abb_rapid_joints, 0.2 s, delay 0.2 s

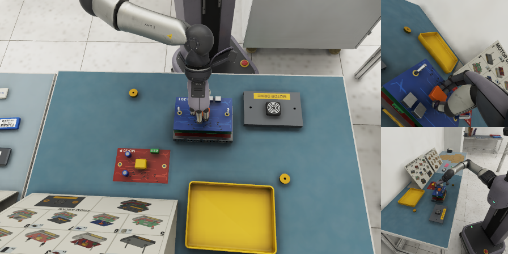R joints 147 87 36 125 -121 -78 72, 447 -324 101, 0 0 -100, 86 -51 0, 21, tips 13 22 104, 20 56 106, 5 56 105, -8 34 51. Torso joints 623. Base. Camera 717 -472 775, -34 13 -93, 47 88 -5
MoveAbsJ [147.2,86.7,36.0,125.2,-120.7,-77.9,71.6], vmax, fine, tool0;
g_MoveTo 20.6;
Set_thumb [12.7,22.5,104.3];
Set_index [20.0,55.6,105.5];
Set_middle [5.0,55.7,105.4];
Set_ring [-8.1,34.0,51.3];
Set_torso [622.5];
Set_base [0.0,0.0,0.0];

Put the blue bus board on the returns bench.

MoveAbsJ [148.7,86.3,37.3,124.9,-118.5,-79.6,70.4], vmax, fine, tool0;
g_MoveTo 5.7;
Set_thumb [14.8,42.5,97.3];
Set_index [18.4,44.2,101.9];
Set_middle [4.9,44.6,100.8];
Set_ring [-8.1,34.5,48.0];
